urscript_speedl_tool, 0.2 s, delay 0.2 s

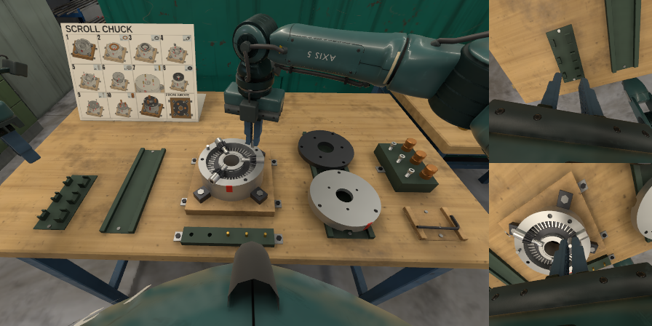R 19 332 385, 0 100 -1, 95 -1 -31, 6. L -433 304 312, 0 100 1, 86 1 -52, 29. Base. Head 2 47. Camera 1331, 0 73 68, 100 0 0

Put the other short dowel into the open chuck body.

speedl(in_tool([0.013, 0.000, 0.035, 0.00, 0.00, 0.00]), a=5) # right
rq_move(255) # right
speedl(in_tool([0.000, 0.000, 0.000, 0.00, 0.00, 0.00]), a=5) # left
rq_move(188) # left
set_base([0.000, 0.000, 0.00])
set_head([0.00, 0.00])
